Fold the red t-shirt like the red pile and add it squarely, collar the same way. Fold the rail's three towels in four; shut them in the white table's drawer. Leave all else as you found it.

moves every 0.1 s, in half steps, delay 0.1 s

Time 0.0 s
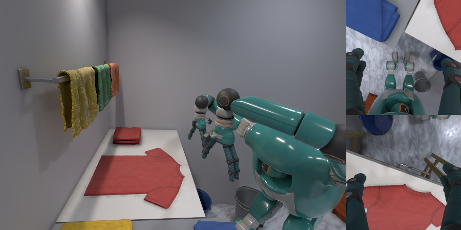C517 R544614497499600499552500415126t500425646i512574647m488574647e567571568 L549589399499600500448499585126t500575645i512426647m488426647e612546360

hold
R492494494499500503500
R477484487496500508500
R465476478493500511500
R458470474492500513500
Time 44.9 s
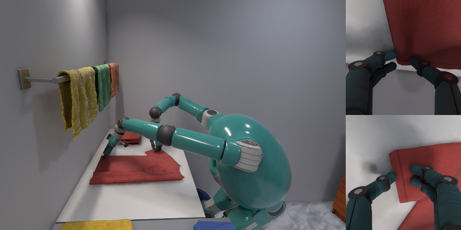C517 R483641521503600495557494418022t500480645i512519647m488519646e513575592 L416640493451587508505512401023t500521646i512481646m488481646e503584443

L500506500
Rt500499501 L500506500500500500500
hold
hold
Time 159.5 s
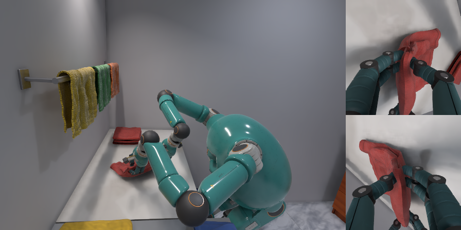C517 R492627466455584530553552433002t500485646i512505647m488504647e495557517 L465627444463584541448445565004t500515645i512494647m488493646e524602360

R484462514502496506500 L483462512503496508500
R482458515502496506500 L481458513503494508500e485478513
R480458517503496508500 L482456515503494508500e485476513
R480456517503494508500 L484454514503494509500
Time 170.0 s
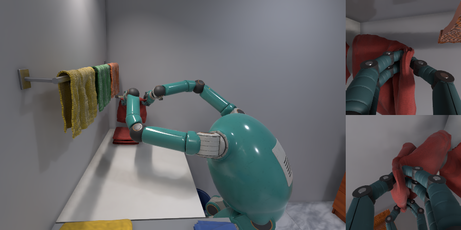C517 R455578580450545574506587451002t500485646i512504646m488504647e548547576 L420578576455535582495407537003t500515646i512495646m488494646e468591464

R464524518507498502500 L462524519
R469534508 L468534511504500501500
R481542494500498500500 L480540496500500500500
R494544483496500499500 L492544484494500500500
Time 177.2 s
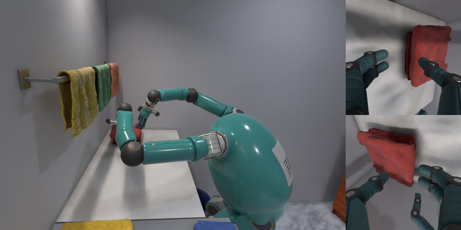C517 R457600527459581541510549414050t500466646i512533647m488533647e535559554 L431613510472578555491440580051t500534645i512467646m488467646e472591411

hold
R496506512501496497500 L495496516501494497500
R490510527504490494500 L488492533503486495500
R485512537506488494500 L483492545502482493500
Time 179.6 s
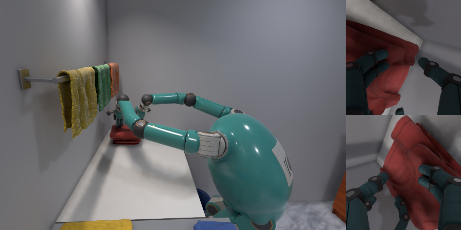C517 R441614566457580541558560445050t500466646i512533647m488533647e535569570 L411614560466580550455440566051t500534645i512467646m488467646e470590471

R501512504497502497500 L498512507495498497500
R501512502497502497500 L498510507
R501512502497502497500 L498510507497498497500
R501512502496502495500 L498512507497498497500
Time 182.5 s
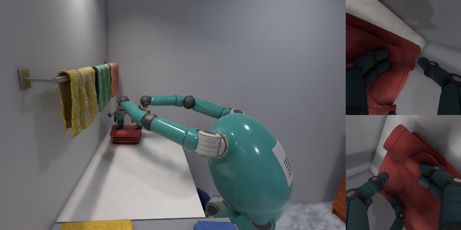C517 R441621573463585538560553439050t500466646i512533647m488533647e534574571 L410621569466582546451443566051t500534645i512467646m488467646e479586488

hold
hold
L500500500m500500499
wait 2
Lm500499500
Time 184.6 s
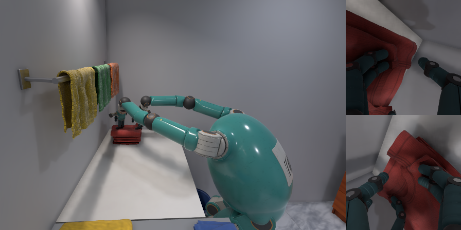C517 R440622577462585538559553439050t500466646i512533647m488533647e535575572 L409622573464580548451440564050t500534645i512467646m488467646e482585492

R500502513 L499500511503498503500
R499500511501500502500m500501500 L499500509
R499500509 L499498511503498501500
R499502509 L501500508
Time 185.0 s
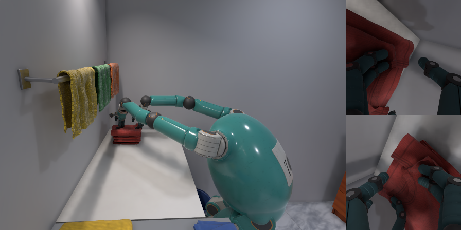C517 R440622580462584539559554440050t500466646i512533647m488533647e535575573 L409622575462579549451438562050t500534645i512467646m488467646e484584495

R498502507 L500502506
hold
hold
L500500500500500500500
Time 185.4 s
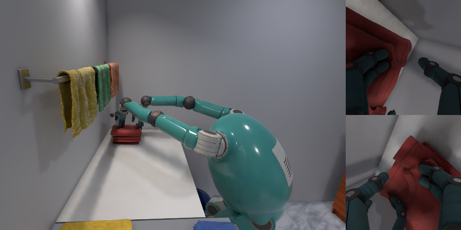C517 R440622581462584539559554440050t500466646i512533647m488533647e535576574 L409622577461578549452437561050t500534645i512467646m488467646e487583497

hold
hold
Rm500499500
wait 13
Lm500500501
hold
Rm500501500
hold
hold
Lm500500499
hold
hold
hold
hold
Ri500500501m500500501
Lm500501500
Rm500499500
Ri500499500
hold
hold
Ri500499499
hold
hold
Rm500501500
hold
Ri500501500
hold
hold
Lm500500501
hold
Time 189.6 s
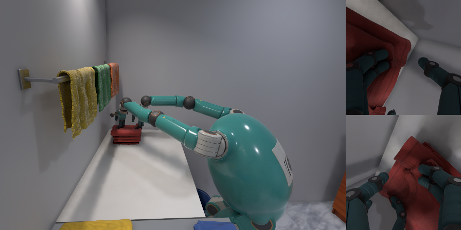C517 R440622581462584539559554440050t500466646i512533646m488533647e535576574 L409622577461578549452437561051t500534645i512467646m488467647e487583497

hold
hold
Lm500500499
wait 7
Rm500500499
hold
hold
Rm500500501
R500496500m500500501 L500496500e493502492
R500484500 L502480499e485498480
R502472499e503480497 L506466494e474496471
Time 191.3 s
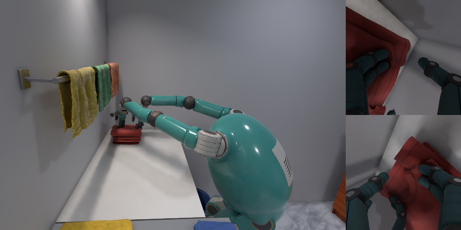C517 R440621581462584539559554440050t500466646i512533646m488533647e535575574 L409621577461578549452437561051t500534645i512467646m488467646e486584496

R506468498 L511464490e470504459
R507466496 L513468483
R509476489 L519480475
R511474484 L524482465
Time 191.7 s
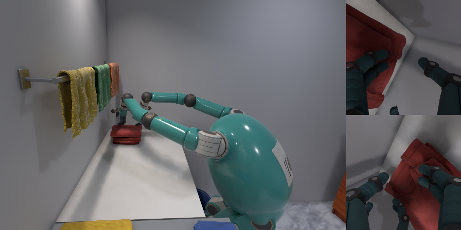C517 R441615580462584539559554440050t500466646i512533646m488533647e536572573 L412614574461578549452437561051t500534645i512467646m488467646e479584488

R521476474 L533484453
R529476465 L538484443
R536478456 L546484434
R539480451 L550486429
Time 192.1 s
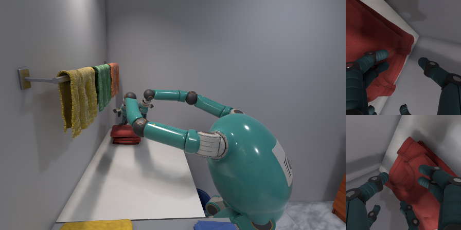C517 R446609574462584539559554440050t500466646i512533646m488533647e539567576 L419610563460577549451437560051t500534645i512467646m488467646e470587470

R541480453e516470510 L549488427
R542480456498498501500 L548490429500500500500
R542480463493492504500 L548490434
R542482469488488508500 L544494437502498499500
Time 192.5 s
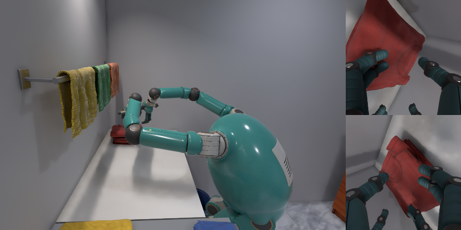C517 R456605564460584537559555441050t500466646i512533646m488533647e542561579 L430607547459577549452436560051t500534645i512467646m488467646e466588451

R544482475489488510500 L539494441503498501500
R546484479489488510500 L538494443503498501500
R542486482488488508500 L535494446
R539488485490488508500e537490534 L530496452500498500500
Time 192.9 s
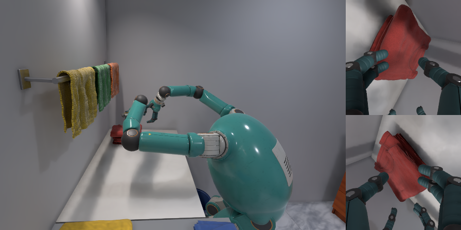C517 R465601558450583526560554442050t500466646i512533646m488533647e551559589 L439606533458575550451434558051t500534645i512467646m488467646e466589436

R536490488492490507500 L528498457501498502500
R535490491493492504500 L527498461503498501500
R533492491493492504500 L524500465502498499500
R527494493493492504500 L519500468500498500500
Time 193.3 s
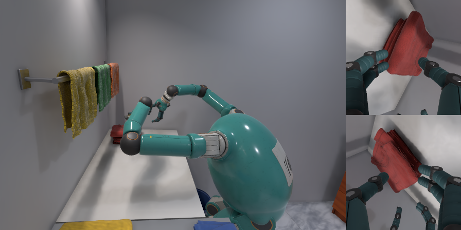C517 R473598555445581517562554443050t500466646i512533646m488533647e558557596 L445605524456574551451433556051t500534645i512467646m488467646e468588425

R516498497 L511500482
R504500499498500501500
hold
hold
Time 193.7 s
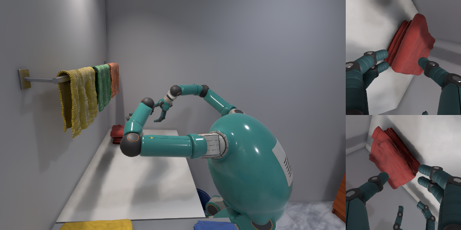C517 R476598554443581514562554443050t500466646i512533646m488533647e562558600 L447605521456574550451433556051t500534645i512467646m488467646e469587421

hold
hold
R500496500 L500496500
R500486500e496504501 L500486500e499500504
R502472499e492502503 L500472500e500492506
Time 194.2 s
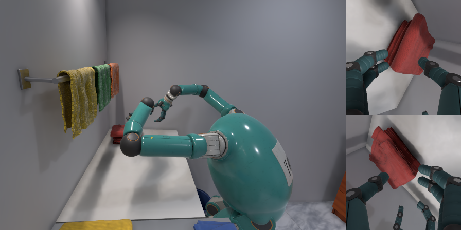C517 R476597554443581514562554443050t500466646i512533646m488533647e562558600 L447605521456574550451433556051t500534645i512467646m488467646e469587421

R502462499e494492502 L500462500e502480506
R500452500501500502500e496482499 L500454500501500502500e504472505
R500448500e497474497 L500446500e504466505
R500444500e498468494 L500444500e504460505
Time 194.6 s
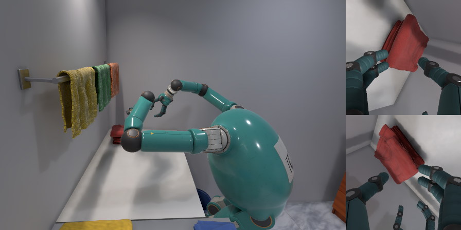C517 R476587554442580514562554443050t500466646i512533646m488533647e560556600 L447595521455574551451432555051t500534645i512467646m488467646e469583422

R500448500e500464494 L500446500e505458503
R499454498503500501500e503464495 L500454500e506458500
R499456498e504462494 L500456500e508456497
R502452499e506460494 L502452499501500502500e508454497
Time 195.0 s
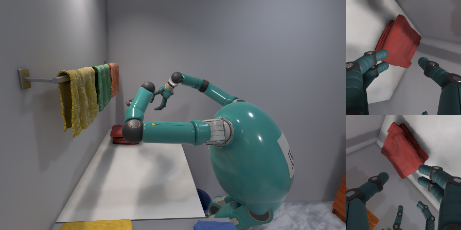C517 R477576554442580515561555444050t500466646i512533646m488533647e560548598 L447583521455574551451432555051t500534645i512467646m488467646e470573424

R502458499e507464496 L502458499e508460497
R502460499e506466494 L502460499e508464499
R500458500e508464493 L500456500e510460499
R500458500e510460492 L500456500e513456496
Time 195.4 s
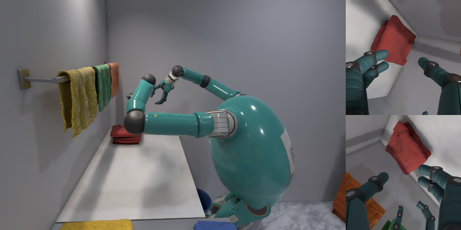C517 R477566554442580515561555444050t500466646i512533646m488533647e562540597 L448573521454573551452432555051t500534645i512467646m488467646e472564423

R500458500501500502500e513458489 L502460499e515454495
R500456500e515458487 L500458500e517452494
R501460497e514462485 L500460500e520454496
R500464500e515464482 L500464500e522458497
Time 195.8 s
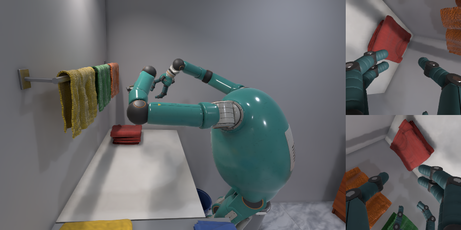C517 R477556554441579515561556444050t500466646i512533646m488533647e564531594 L448563521454573551452432555051t500534645i512467646m488467646e475554423

R498476501497500499500e516470480 L500476500e524464496
R497490503e516480480 L498490501499500498500e524472496
R497504503499500496500e506500487 L496506501499500496500e515490501
R497512503e496512495 L496512501
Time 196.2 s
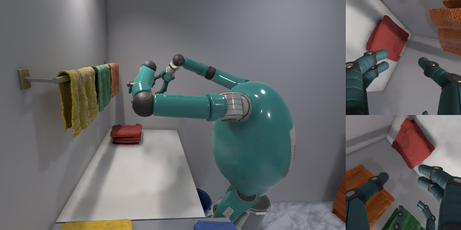C517 R477551554442580514561555443050t500466646i512533646m488533647e568524590 L448559520455574551452432555050t500534645i512467646m488467646e480545422

L497510503
hold
hold
L503494497
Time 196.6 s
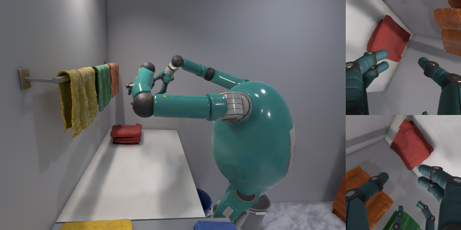C517 R476553555443581514562554443050t500466646i512533646m488533647e567526589 L447561521456574550451433556050t500534645i512467646m488467646e481546423

L502496499
R501498504 L502498506 B500500502
R507498508 L504496511500502500500 B501501504
R512496511500502500500 L507496515 B501501506
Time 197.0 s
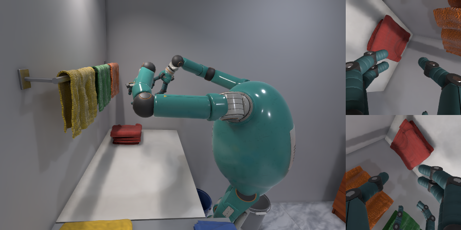C517 R476553555443581514562554443050t500466646i512533646m488533647e567526589 L447561521456574550451433556050t500534645i512467646m488467646e481546423

R513496515500504500500 L508498518500504500500 B501501509
R515498518500504500500 L511498522500504500500 B501501511
R518498522500506500500 L513498527500506500500 B502502513
R521498525500506500500 L514498531500506500500 B502502514
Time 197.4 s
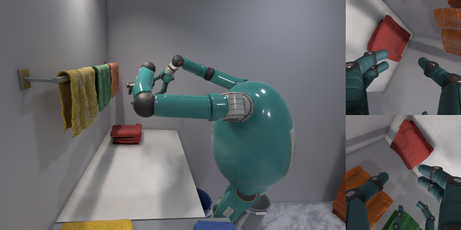C517 R476553555443581514562554443050t500466646i512533646m488533647e567526591 L447560521456574550451433556050t500534645i512467646m488467646e481546423

R524498528500506500500 L515498533500506500500 B502502516
R527498531500508500500 L518498536500506500500 B503502517
R530498532500508500500 L520498542501508502500 B503502519
R528500535500508500500 L519498544501508502500 B503503520
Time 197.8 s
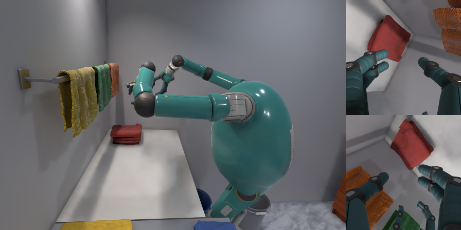C517 R476553555443581514562554443050t500466646i512533646m488533647e564526594 L448560521456575550451433556050t500534645i512467646m488467646e482546423

R531498536500508500500 L521498544500508500500 B503503522
R533496535500508500500 L521498546502510499500 B503503522
R533500537500510500500 L523498549502510499500 B503503523
R532500540500510500500 L525500549500508500500 B503503523
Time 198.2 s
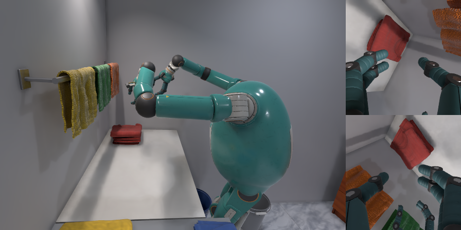C517 R476553554442581514562554443050t500466646i512533646m488533647e562526597 L447560521456574551451433555050t500534645i512467646m488467646e483546423

R532498540500508500500 L525498549500508500500 B503503523
R534498539500508500500 L523498549500510500500 B503503523
R534500539500510500500 L523498549500510500500 B503503523
R534500539499510498500 L522500547500508500500 B503503523
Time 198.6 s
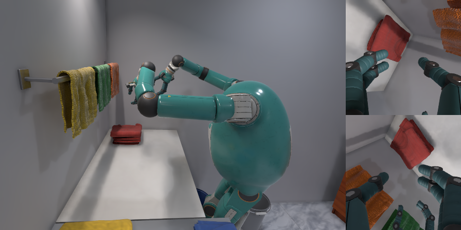C517 R476553554442580513562554443050t500466646i512533646m488533647e559526599 L447560521456574550451433556050t500534645i512467646m488467646e485546423

R532498538499508498500 L521500546500508500500 B503503522
R530500534500508500500 L521500544500508500500 B503503521
R530500534500508500500 L521498544501508502500 B503503521
R528498533500508500500 L520498540501508502500 B503502520
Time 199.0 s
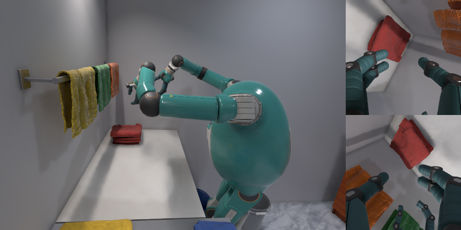C517 R476553554442581513562554443050t500466646i512533646m488533647e556526601 L447560520456574550450433555050t500534645i512467646m488467646e487545423

R525498530502508499500 L516500537500508500500 B503502518
R522500529502506499500 L516500535500506500500 B502502516
R521500525500506500500e528492514 L514498529500506500500 B502502514
R520500521 L513498525500506500500 B502502512
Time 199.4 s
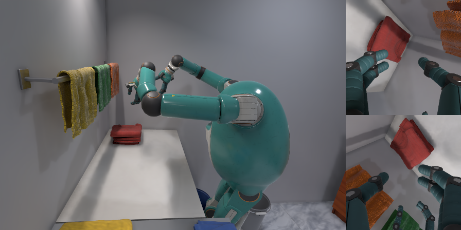C517 R476553554443581514563554444050t500466646i512533646m488533647e554526603 L447561520455574550450433555050t500534645i512467646m488467646e489545423

R516498516500504500500 L509498522500504500500 B501502511
R511500513 L508502518 B501501509
R508498512500504500500 L506500513500502500500 B501500506
R505500509 L503498509 B501500504
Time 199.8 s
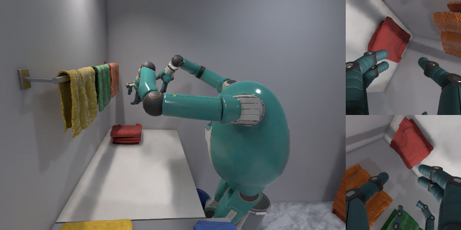C517 R476553553442581513563554444050t500466646i512533646m488533647e553525603 L447560520455574550450433555050t500534645i512467646m488467646e490544423

R504500505 L502500506
hold
hold
hold
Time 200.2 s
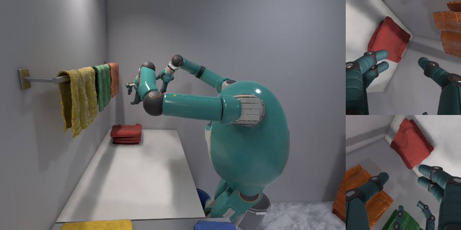C517 R476553554442581513562554443050t500466646i512533646m488533647e553524604 L447560520455574550450433555050t500534645i512467646m488467646e490544423

hold
R487488504503496503500t500497500i500502500m500503500 L496486501503496501500t500502500i500498500m500498500
R473474509508492506500 L492470501507490502500
R466466511510490505500t500498500i500502500 L490460501509488503500m500498500
R461464511513488506500m500501500 L489460499509488503500
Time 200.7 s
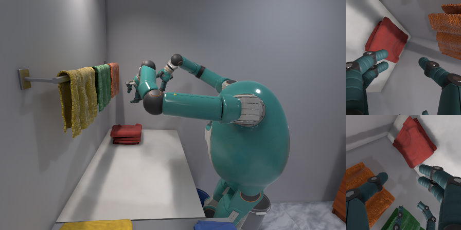C517 R473550555440579514563557447053t500464646i512534646m488535647e553524603 L446557520453573550449431552053t500535645i512466646m488466646e490543424

R456458513513486508500 L487454500511486503500
R453454516514486510500 L485446501514484504500
R447450518516484510500 L484442501514482504500
R443446519516484511500 L484438501514480504500
